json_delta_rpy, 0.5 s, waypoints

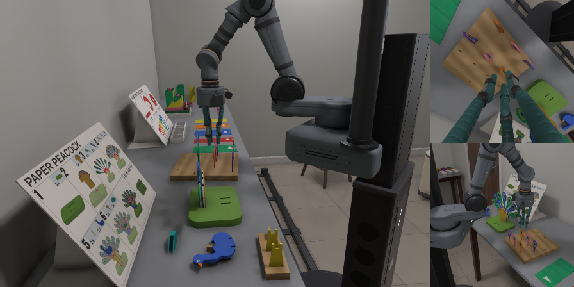R 447 174 135, 0 0 -100, -81 -59 0, 26. Base. Camera -268 940 476, 64 -70 -32, -75 -66 -4

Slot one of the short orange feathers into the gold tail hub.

{"arm": {"position": {"x": -2.2, "y": 1.7, "z": -31.1}, "rotation": {"roll": 0.6, "pitch": -1.4, "yaw": 0.0}, "grip": 0.18}, "base": {"forward": 0.1, "left": -0.1, "turn_left": 0.0}}
